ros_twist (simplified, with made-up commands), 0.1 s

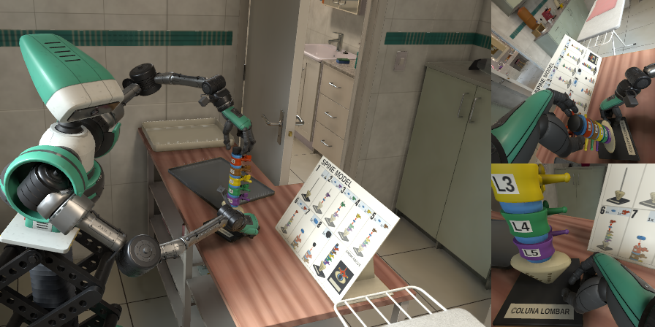R 565 148 25, -25 53 -81, 89 46 3, 2, tips 21 33 123, 17 58 122, 6 44 73, -10 41 65, -21 39 58. L 538 196 309, -1 1 -100, -91 42 1, 42, tips 14 -18 124, 24 -74 125, 6 -76 125, -10 -41 59, -22 -41 53. Base. Camera 495 -1347 958, 5 91 -41, 100 -2 7

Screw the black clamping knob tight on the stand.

right_twist: {linear: {x: 0.000, y: -0.003, z: 0.004}, angular: {x: 0.00, y: 0.00, z: 0.00}}
right_gripper: {position: 0.012}
right_thumb: {thumb_x: 0.000, thumb_y: 0.000, thumb_z: 0.000}
right_index: {index_x: 0.000, index_y: 0.000, index_z: 0.000}
right_middle: {middle_x: 0.000, middle_y: 0.000, middle_z: 0.000}
right_ring: {ring_x: 0.000, ring_y: 0.000, ring_z: 0.000}
right_little: {little_x: 0.000, little_y: 0.000, little_z: 0.000}
left_twist: {linear: {x: 0.003, y: -0.003, z: 0.000}, angular: {x: -0.02, y: -0.01, z: 1.87}}
left_gripper: {position: 0.044}
left_thumb: {thumb_x: 0.000, thumb_y: 0.000, thumb_z: 0.000}
left_index: {index_x: 0.000, index_y: 0.000, index_z: 0.000}
left_middle: {middle_x: 0.000, middle_y: 0.000, middle_z: 0.000}
left_ring: {ring_x: 0.000, ring_y: -0.008, ring_z: 0.012}
left_little: {little_x: -0.001, little_y: -0.007, little_z: 0.011}
cmd_vel: {linear: {x: 0.000, y: 0.000}, angular: {z: 0.00}}
